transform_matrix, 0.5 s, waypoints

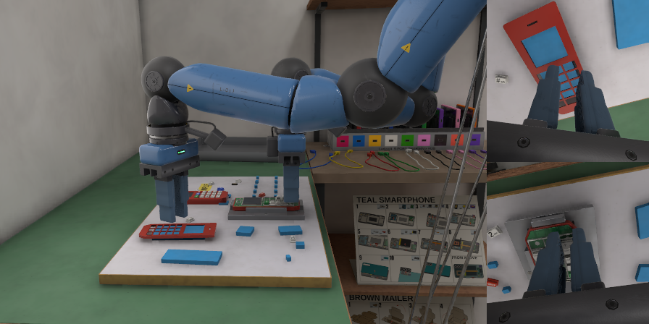R 386 -19 60, 0 0 -100, -3 100 0, 12. L 586 111 67, 0 0 -100, 47 88 0, 20. Base. Camera 385 833 322, 11 -97 -22, -99 -10 -3
right matrix: -1.000 -0.029 0.001 0.386 -0.029 1.000 0.001 -0.019 -0.001 0.001 -1.000 0.060; gripper: 0.012
left matrix: -0.883 0.469 -0.002 0.586 0.469 0.883 -0.002 0.111 0.000 -0.002 -1.000 0.067; gripper: 0.020
base: 0.000 0.000 0.000

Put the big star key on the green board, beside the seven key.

right matrix: -1.000 -0.021 0.000 0.386 -0.021 1.000 0.001 -0.019 0.000 0.001 -1.000 0.056; gripper: 0.027
